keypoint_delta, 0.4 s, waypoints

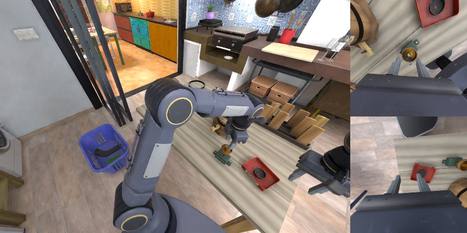R 411 444 141, 0 100 0, -67 0 74, 44. L 257 506 343, 0 100 1, -3 1 -100, 42. Base. Camera 657, 0 70 71, 100 0 0

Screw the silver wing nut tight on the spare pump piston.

R501500501 L501520498500500500500500500 B500500500
